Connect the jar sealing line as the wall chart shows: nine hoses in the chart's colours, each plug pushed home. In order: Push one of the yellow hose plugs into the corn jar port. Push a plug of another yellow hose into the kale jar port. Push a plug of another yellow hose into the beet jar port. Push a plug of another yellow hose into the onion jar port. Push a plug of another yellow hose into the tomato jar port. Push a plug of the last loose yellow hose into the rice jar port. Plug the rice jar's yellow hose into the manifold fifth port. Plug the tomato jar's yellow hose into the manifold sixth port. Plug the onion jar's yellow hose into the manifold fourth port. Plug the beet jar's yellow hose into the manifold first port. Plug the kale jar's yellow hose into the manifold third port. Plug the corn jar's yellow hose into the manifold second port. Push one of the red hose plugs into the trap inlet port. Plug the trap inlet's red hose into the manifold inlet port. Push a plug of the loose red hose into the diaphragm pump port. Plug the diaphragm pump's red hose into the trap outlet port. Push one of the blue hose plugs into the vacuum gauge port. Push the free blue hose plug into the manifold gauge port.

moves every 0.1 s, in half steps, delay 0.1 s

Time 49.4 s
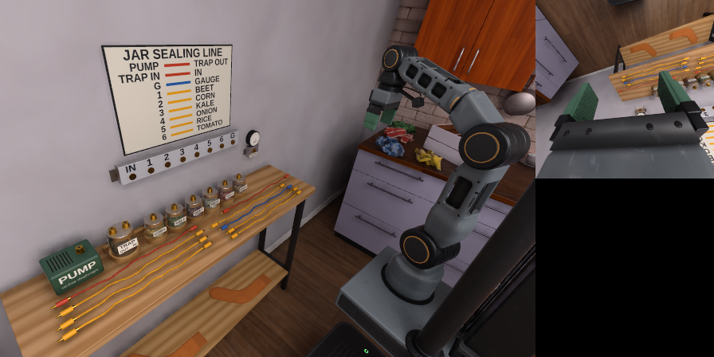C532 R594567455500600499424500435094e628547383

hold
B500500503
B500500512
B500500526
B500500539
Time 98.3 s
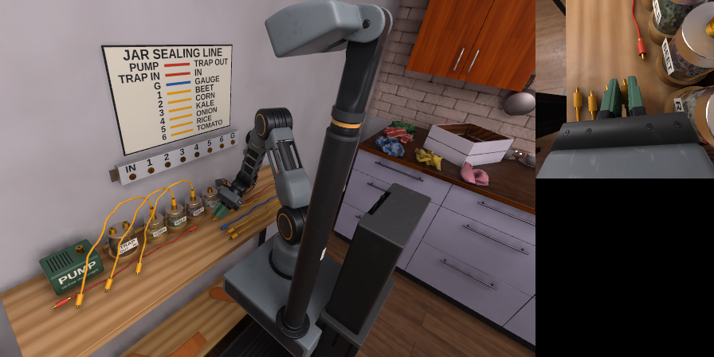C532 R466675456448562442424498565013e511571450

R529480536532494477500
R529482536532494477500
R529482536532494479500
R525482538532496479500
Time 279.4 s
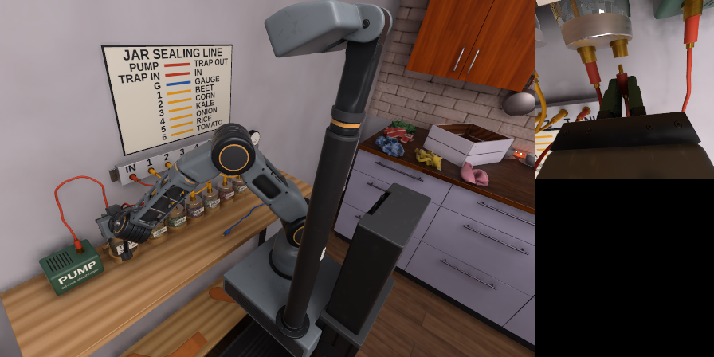C532 R390646408431541559435500424013e485567390

R500500500
hold
R500500500
R498504498500498502500
R496508496502498504500
R498510498
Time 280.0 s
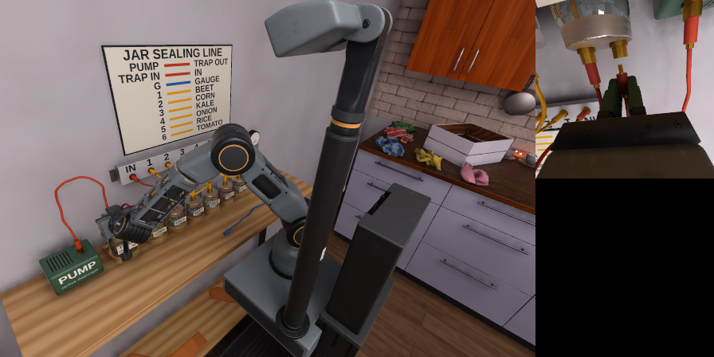C532 R390646408430541559435500424013e485567390

R500512500
R500512500
R500512500
R500514500
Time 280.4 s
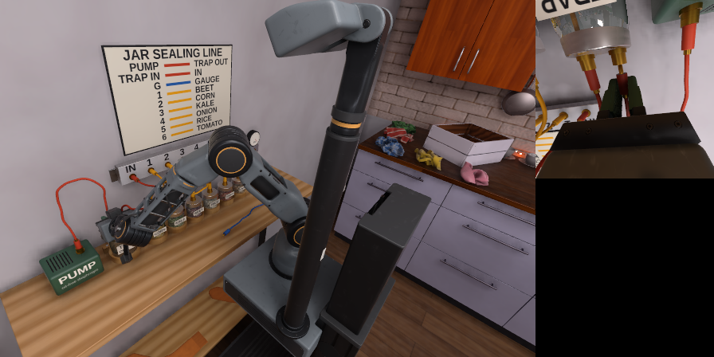C532 R390648408429539559435500424013e484568390

R500516502
R500520502
R500522502
R500524502
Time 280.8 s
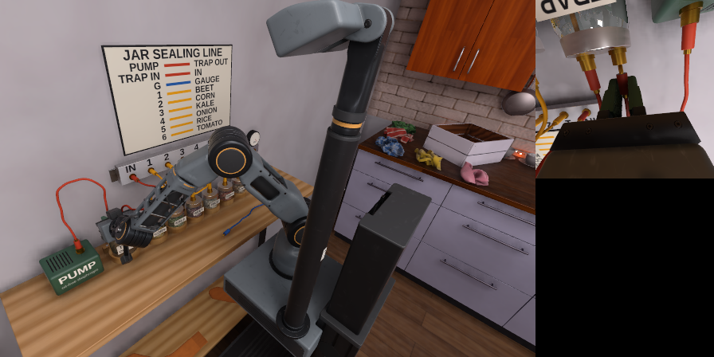C532 R390648408429538560435499424013e483568390

R500526502
R498502500500500498500
R498502500498500496500
hold
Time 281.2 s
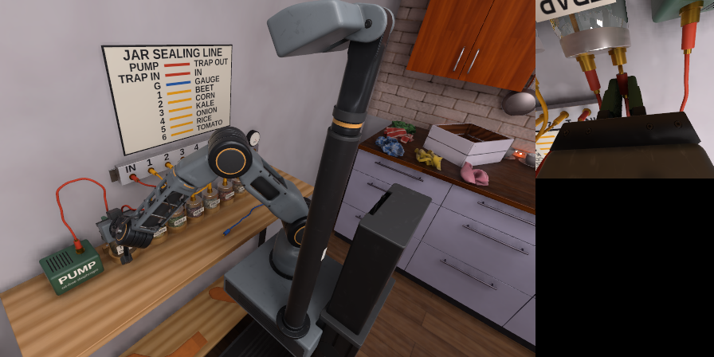C532 R390648408429537560435499424013e483569390

hold
hold
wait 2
R500498500500500498500
R502494500
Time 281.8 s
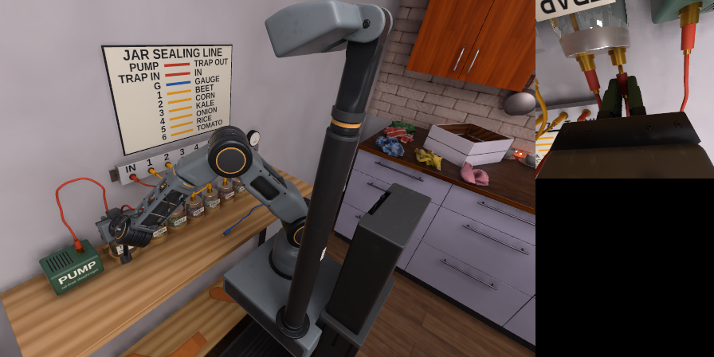C532 R390648408429538559435499424013e484568390

hold
R504498500
R502504500502500502500
R500508498
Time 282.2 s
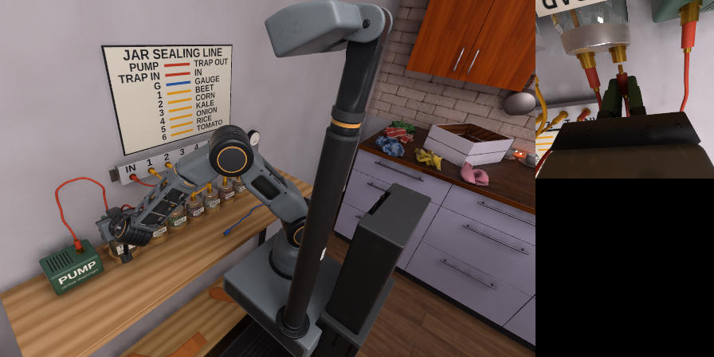C532 R390647407430539559435500424013e484568390

R500510500
R500512500
R500516500
R500518500
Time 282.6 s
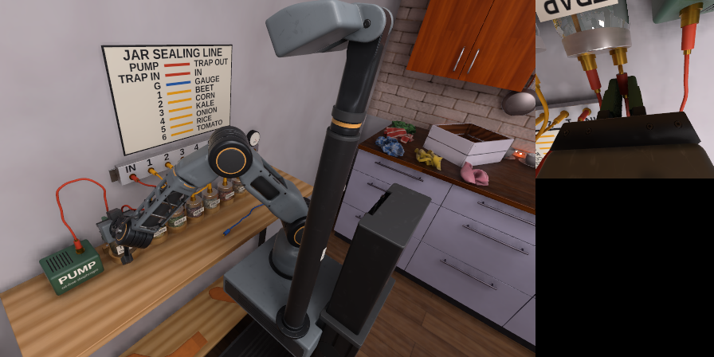C532 R390648407429537560435500424013e483568390

R500520500
R500524500
R500526500
R498528500
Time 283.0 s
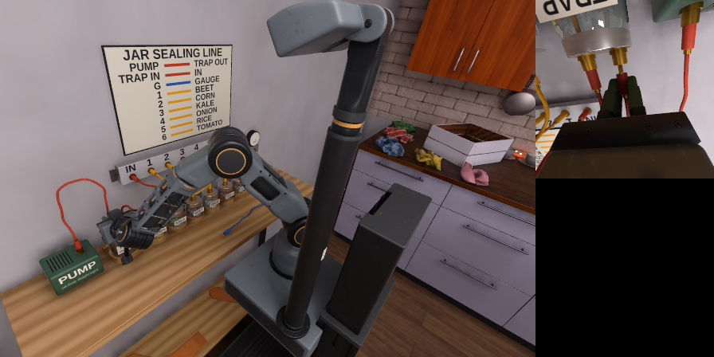C532 R390648407429536560435500424013e483569389

R498502500498500496500
hold
hold
hold
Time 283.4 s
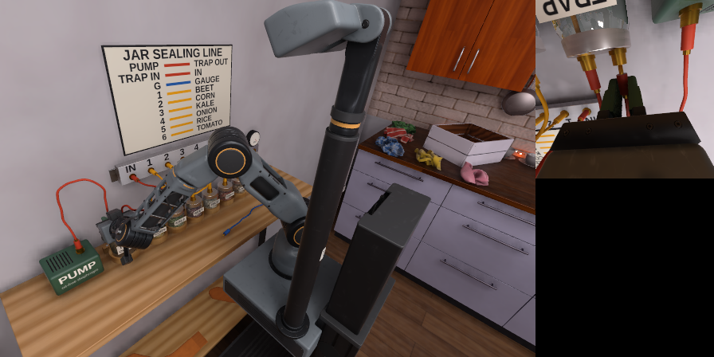C532 R390648407429537560435500424013e484568389

hold
hold
R500500500500500498500
R500496500
R498494502
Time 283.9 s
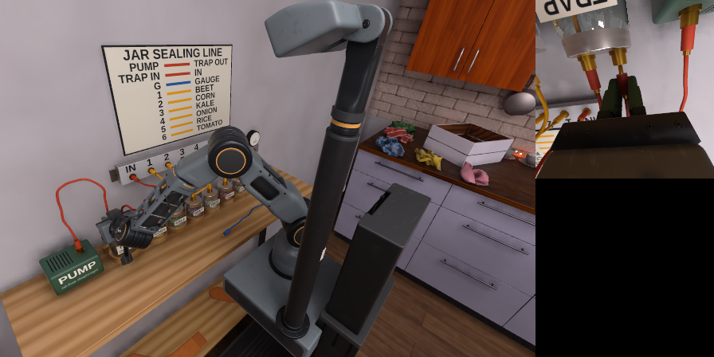C532 R390648407430538560435500424013e484568389

R495496506
R493500507
R494504505
R498508502
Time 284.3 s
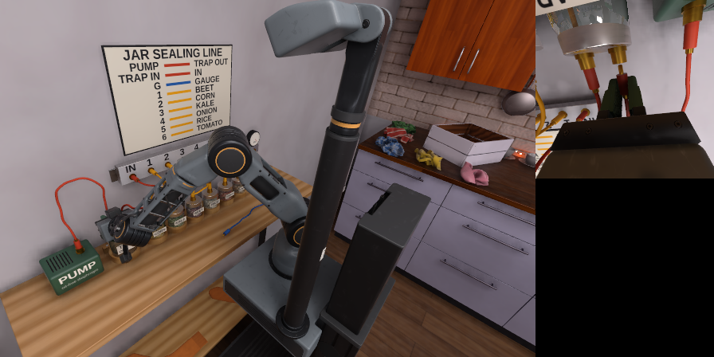C532 R389647408430538560435501424013e483568390

R500510500
R500510500
R500512500
R500512500
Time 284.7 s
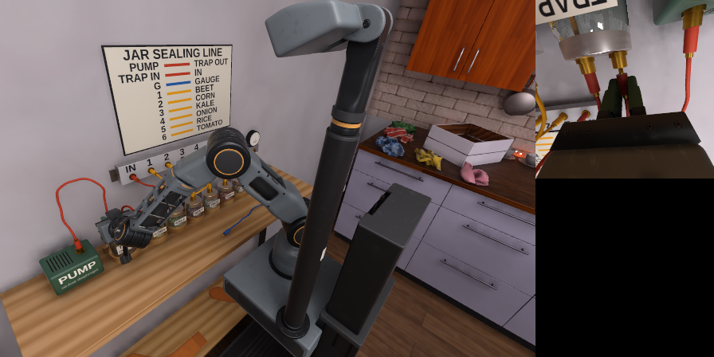C532 R389649408430537560435500424013e482569390

R500512500
R500510500
R500512500
R500514500
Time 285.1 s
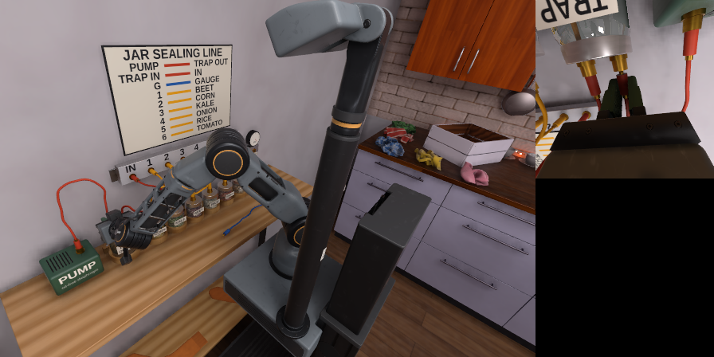C532 R389649408429537560435500424013e482570390

R500516500
R500520502
R500524502
R500526502
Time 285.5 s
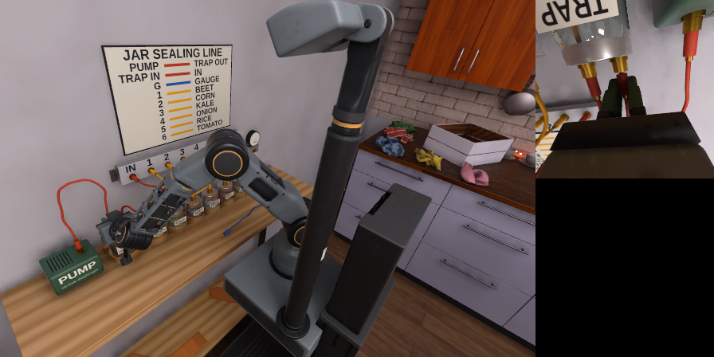C532 R389650408429536560435500424013e482570390

R500524500
R500528500
R500534500
R498502500498500496500
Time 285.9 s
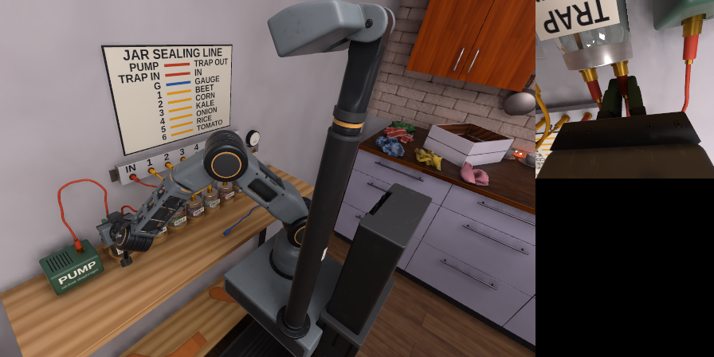C532 R389651408429535561435500424013e481571389

hold
hold
hold
hold
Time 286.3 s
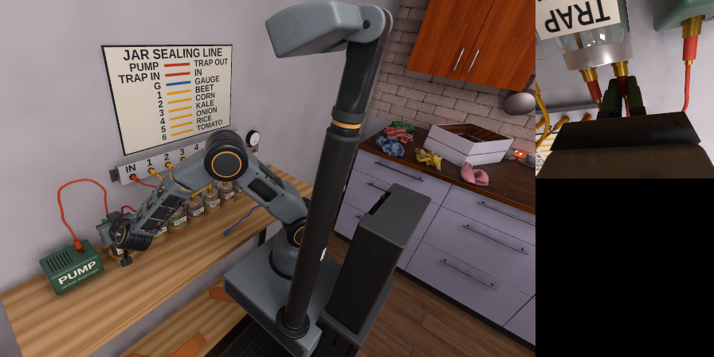C532 R389651408429537561435500424013e481571390

hold
R500502500500498500513
R502502502498498498500
hold
hold
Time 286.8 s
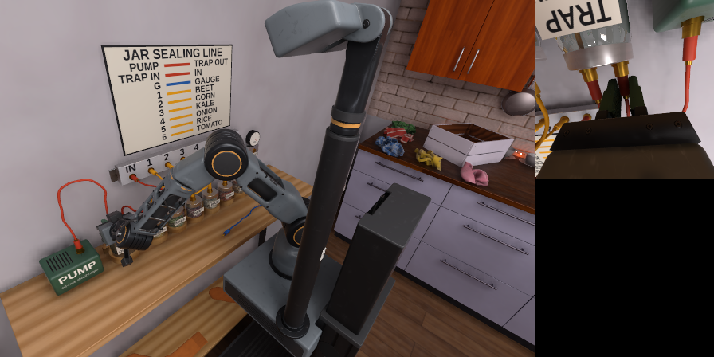C532 R389651408429538560436500424020e481570390

R500500498
R515500487
R535500469
R560496457500502500500
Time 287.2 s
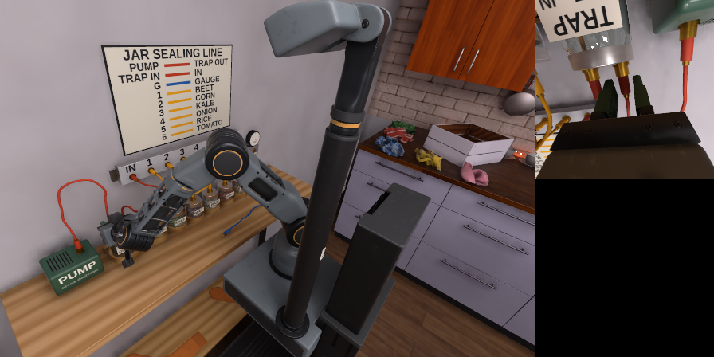C532 R391651406429538560436500424026e482570389

R580490453500504498500
R593484466497510494500
R599478479497518490500
R594476494495526488500
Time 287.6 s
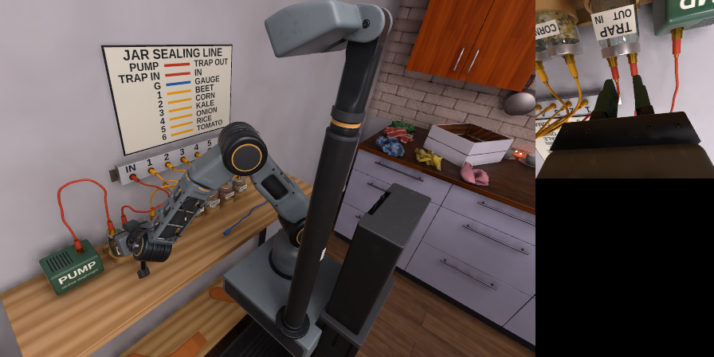C532 R409649398433541563432501427026e491563385

R585476505493530485500
R581480513492532483500
R580482519492534483500
R579486527492534483500
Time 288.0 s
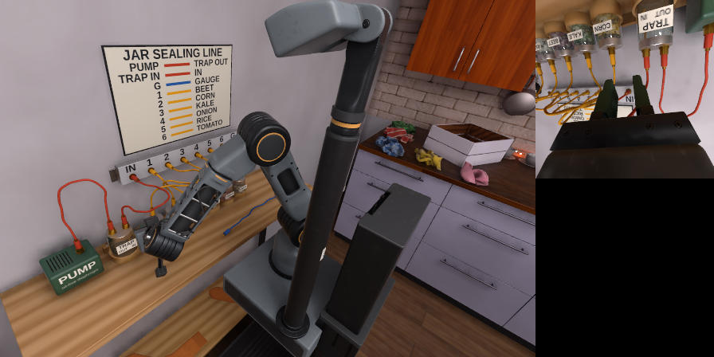C532 R428644399453550573418506443026e502556385

R577488533492534483500
R574492540493534485500
R572498544491532485500
R568502548487532487500
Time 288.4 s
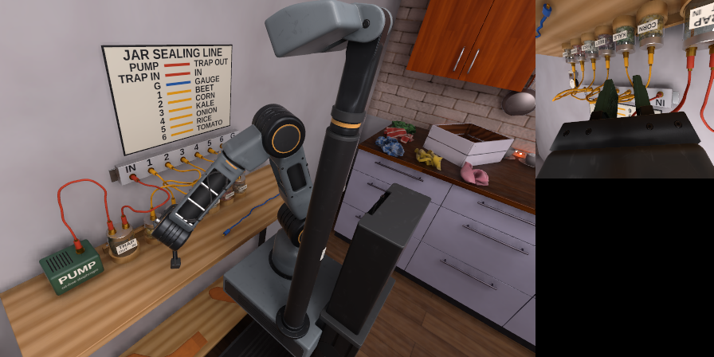C532 R444641406477558578408513463026e510552389

R565504553483532489500
R563506555481532492500
R561506555481532492500
R559506553481532492500
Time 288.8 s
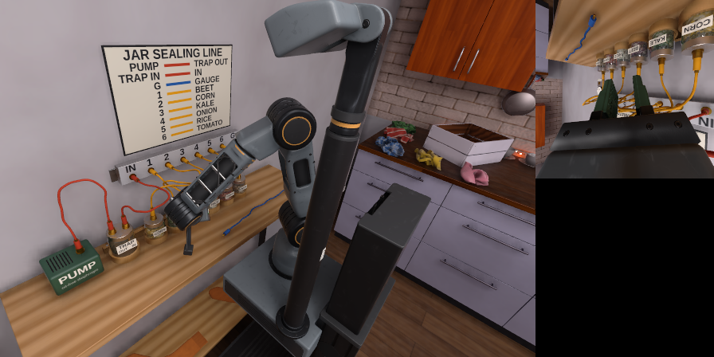C532 R458642418500569573403517484026e517550395

R559508553481532492500
R559508553481530494500
R559508553482530498500
R557506551480530502500
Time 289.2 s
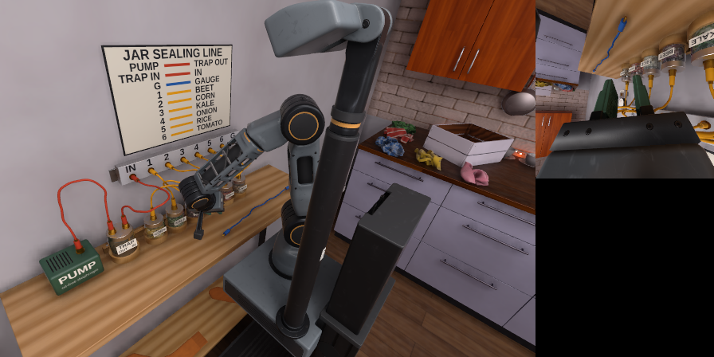C532 R471644429519578560402521504026e523548399

R555506551480530506500
R555508551481528508500
R555508551481528510500
R555506551481530510500
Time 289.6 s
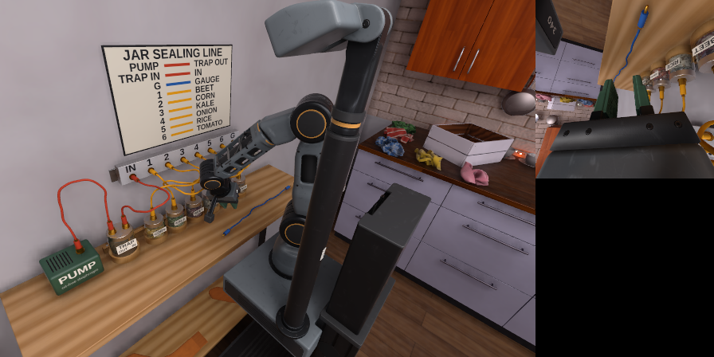C532 R483646440526587542404518522026e531547401

R555506551481530508500
R553506554485528511500
R553506556491528517500
R553506554494528521500
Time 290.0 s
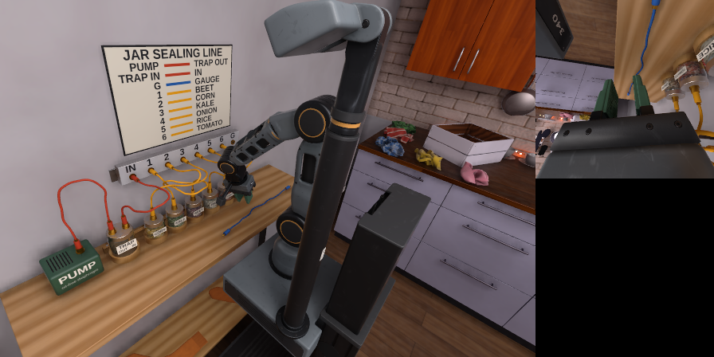C532 R495648451526594524410514540026e535547401

R551506554494528521500
R555506559494526521500
R560506565496524518500
R566506571497520514500
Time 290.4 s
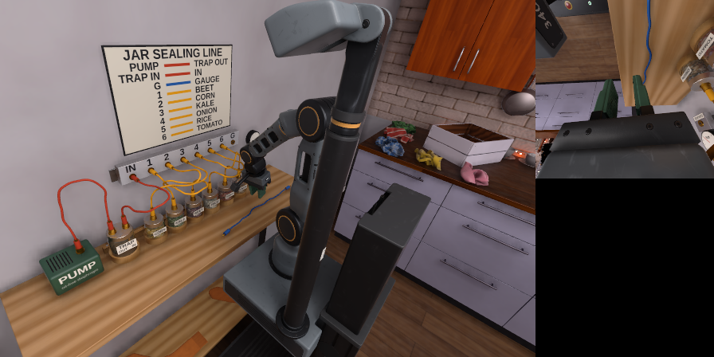C532 R506649463514598515418503558026e536547400

R571506574499514508500
R573508578500506504500
R573508578
R573510580
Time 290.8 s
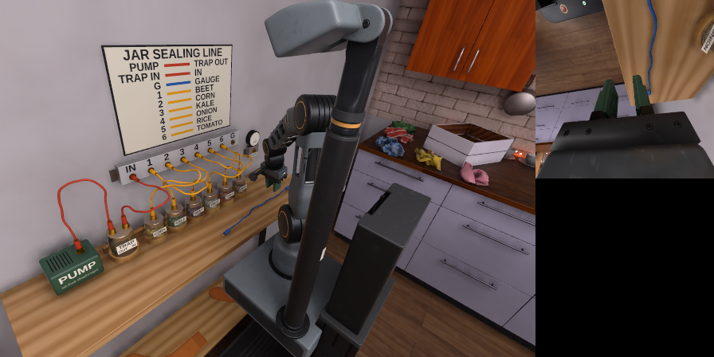C532 R521651479509599512424499565026e534547408

R569512582
R564516587
R554520590
R542528595
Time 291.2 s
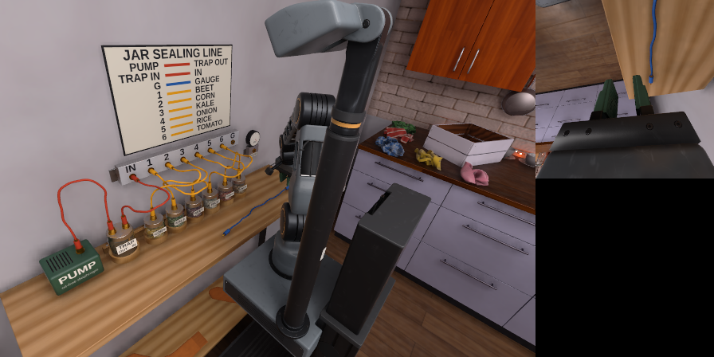C532 R536653496509599512424499565026e535550422

R528536596
R514542597
R504548596
R497552587
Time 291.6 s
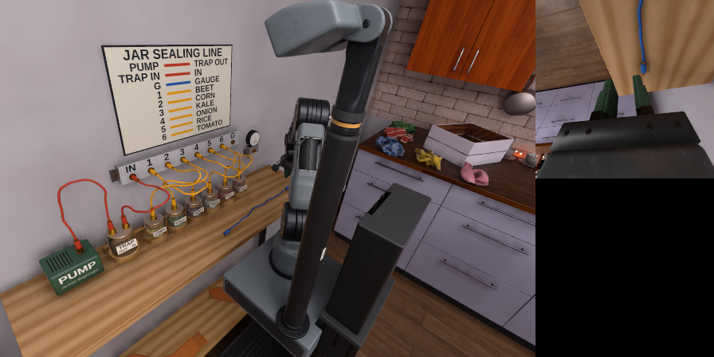C532 R541661517509599512424499565026e537559441

R496552575
R496548552
R496544528
R497530510
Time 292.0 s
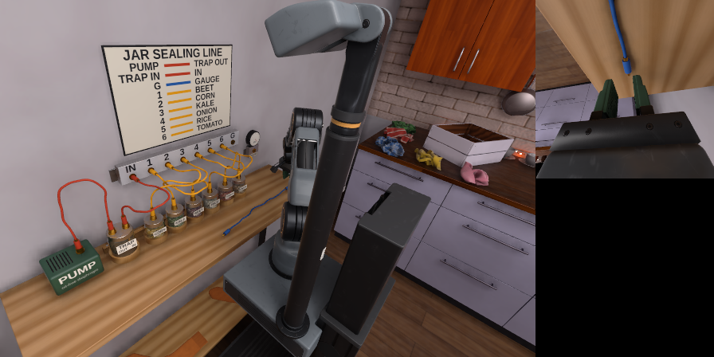C532 R541672530509599512424499565026e537570455

hold
hold
hold
R496518498500502498500
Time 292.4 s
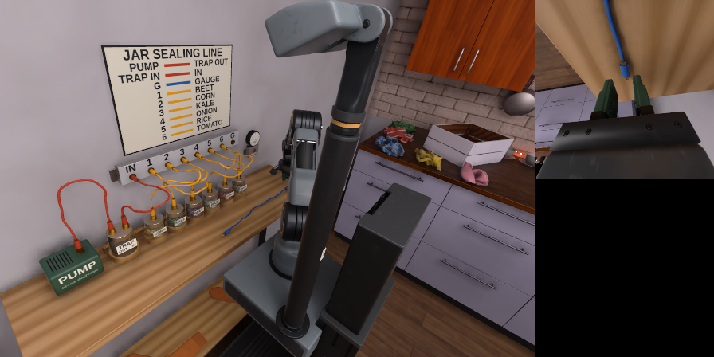C532 R541674531509599513424499565026e537573458

R494536499
R494548499500502496500
R498548498
R498540498
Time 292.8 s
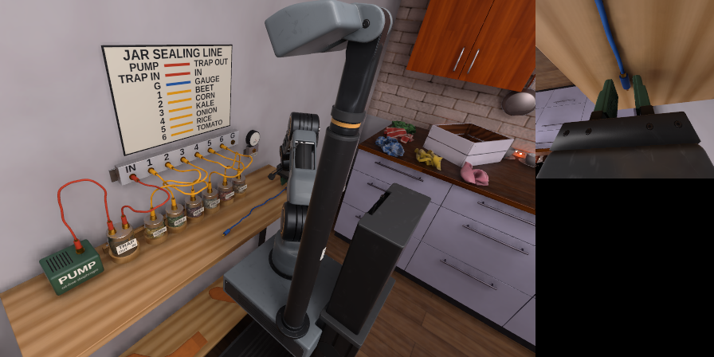C532 R540682531512599512425501566026e536576460

R500528500
R500514500
hold
hold
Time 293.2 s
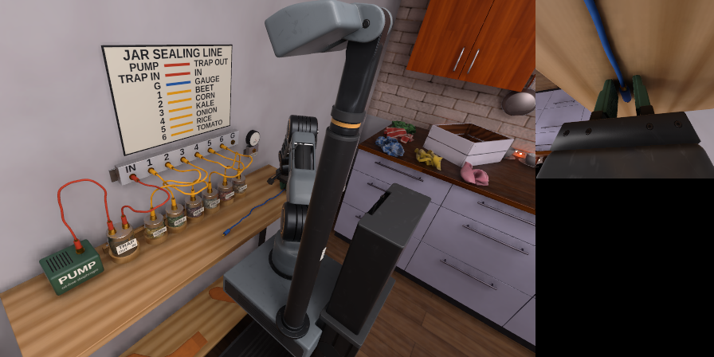C532 R540687531512599513425501566026e536579463

R500502500500500500474
hold
hold
hold
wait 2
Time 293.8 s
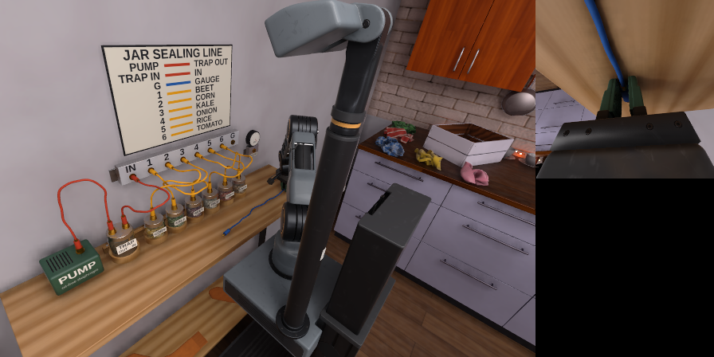C532 R540687531512599513425501566014e536579463

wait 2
R502488500
R506466501
R521442510
R540428523
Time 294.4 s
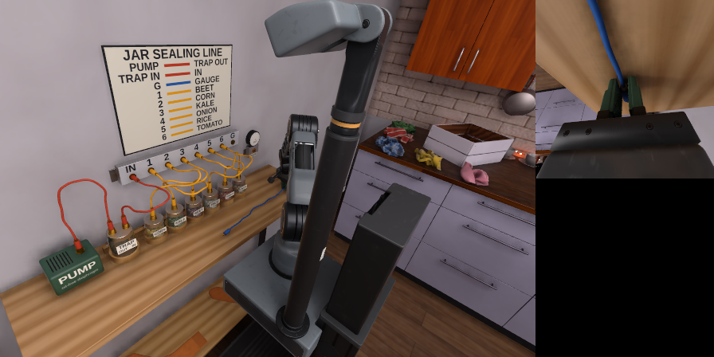C532 R541684531512599513425501566013e536577462

R557422531
R563424535
R565426535502494496500
R567430536501486490500
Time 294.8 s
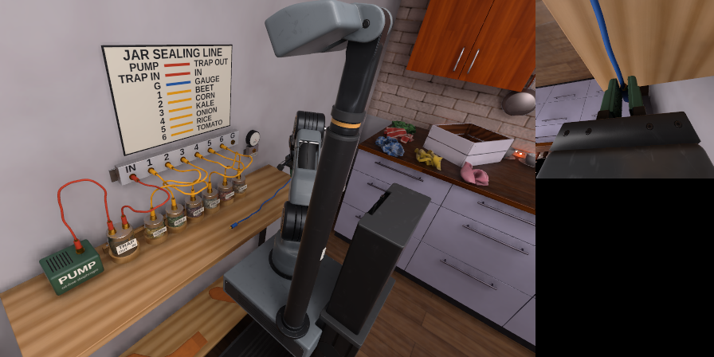C532 R551668537511599513425500566013e541574458

R563436533501478484500
R554442525500474482500
R545442514502472480500
R539438505502470478500
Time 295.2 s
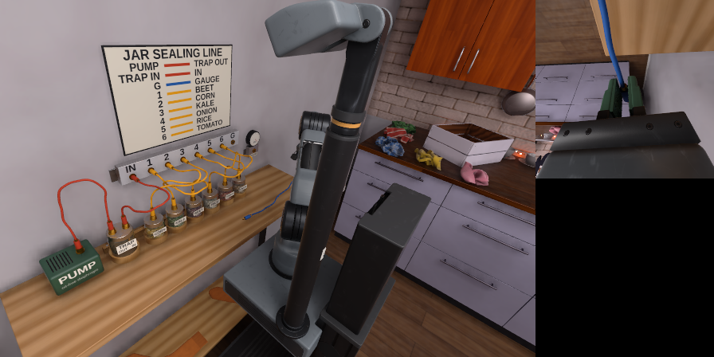C532 R565654544519597516416507554013e545574458

R525440490502470478500
R509446469502470480500
R492452455502470480500
R477464448500470480500
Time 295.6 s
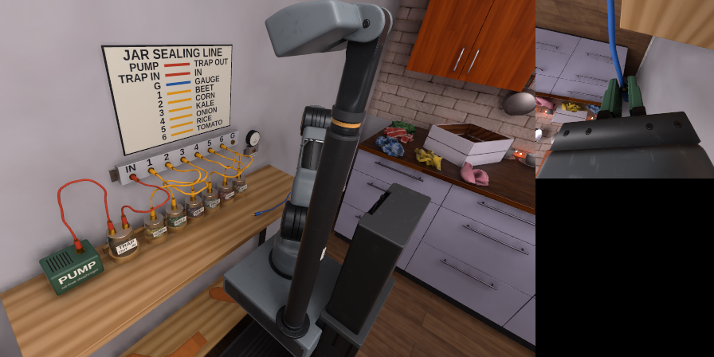C532 R570642541529593523408520534013e545567451

R465476447500470480500
R458480449500470480500
R450484458500470480500
R441492471500470480500
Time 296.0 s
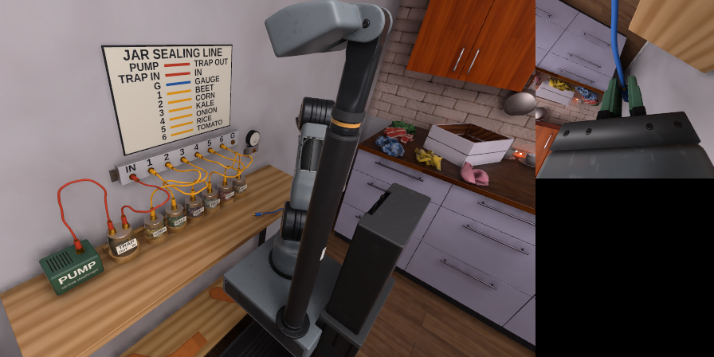C532 R564635530537588532407534513013e540557437

R434500484500470482500
R431504496500470482500
R430508506500470480500
R431512516500470480500
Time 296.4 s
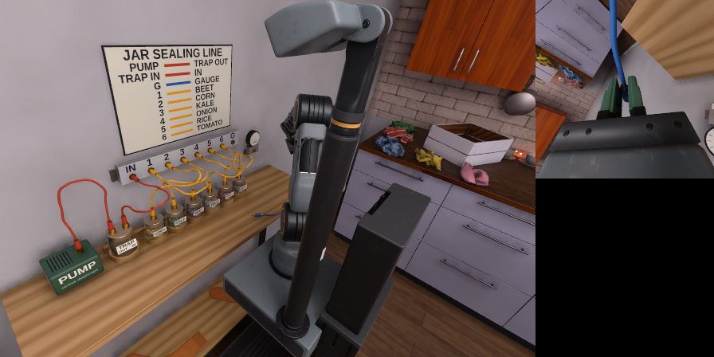C532 R550634526541582541412548492013e535554431

R432514522502470482500
R434514526502470482500
R436514528502470480500
R434514528502468480500
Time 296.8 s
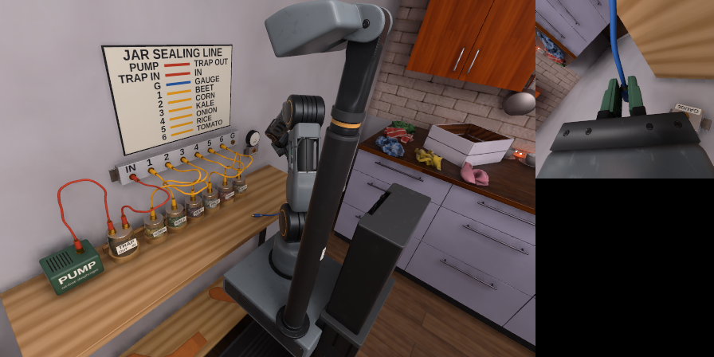C532 R536637530542575551424560474013e530555434

R434516526502470482500
R436516526502470482500
R432518532502470480500
R427522536500472482500
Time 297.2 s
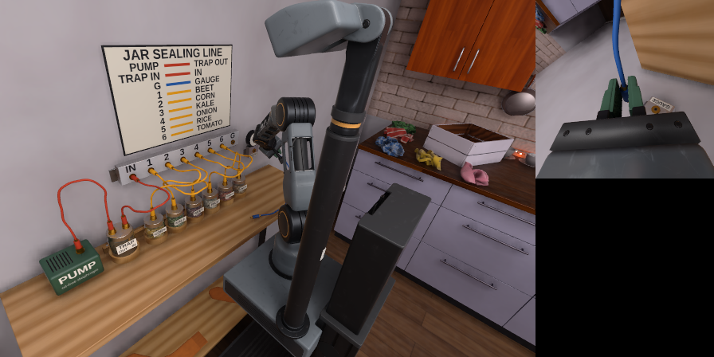C532 R522640536539568562442570459013e524559439

R429528542501476486500
R444534547501486492500
R466536547502494496500
R489532539
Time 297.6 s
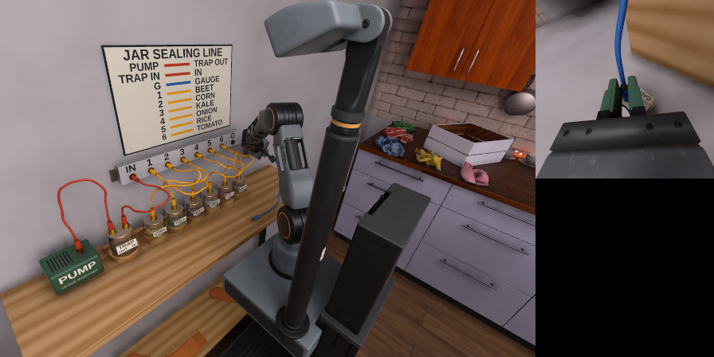C532 R507646545536564568457576451013e517566447

R504520526
hold
R502500502
hold
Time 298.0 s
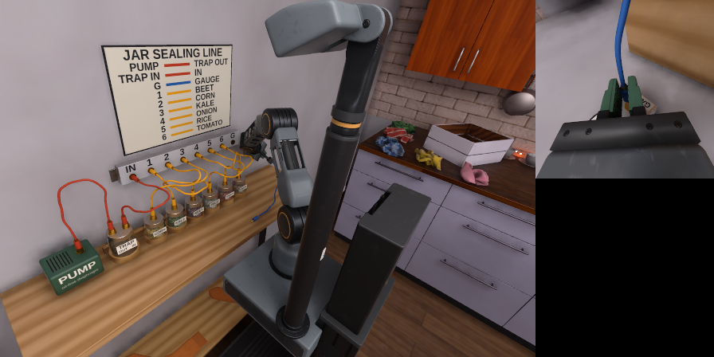C532 R506651551535563569458577451013e515571452

hold
R500500502
R496498504498500498500
R495498506
R491500507
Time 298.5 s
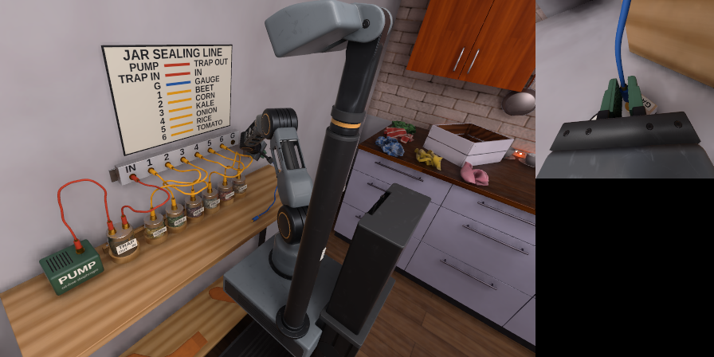C532 R506651551536564568458576451013e515572453

R491500507
R491500507
R493500507
R492500505
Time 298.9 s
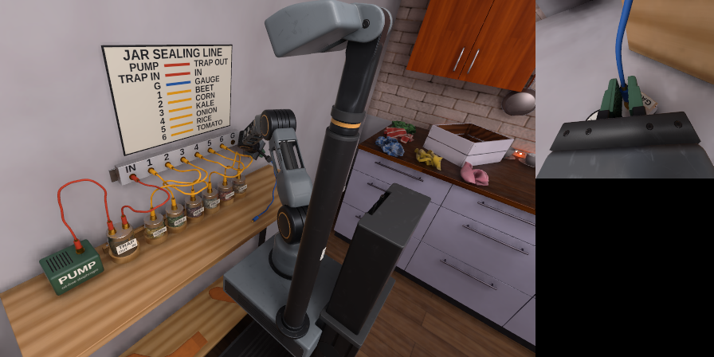C532 R504651553536564568459576451013e514573454

R494500505
R493500507
R491500509
R489500511
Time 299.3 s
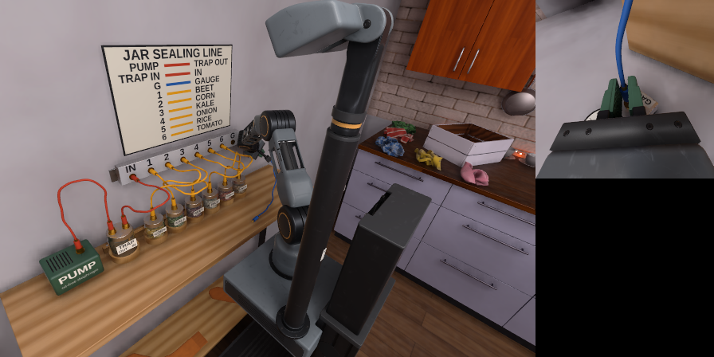C532 R504651553537564568459576451013e514574454

R487500511
R485500513
R483500515
R496502504500500500500
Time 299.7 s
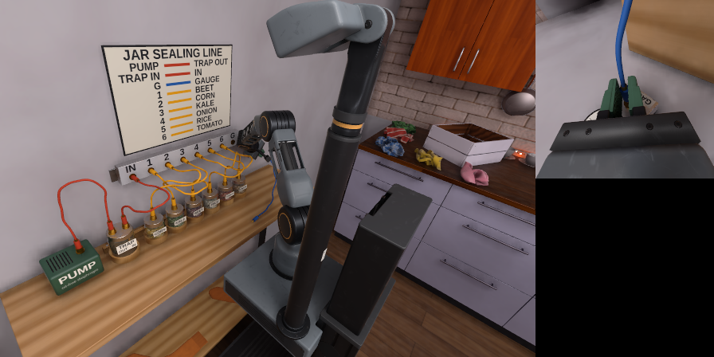C532 R504651553538564567458576451013e514574454

R496502504502498502500
hold
hold
hold
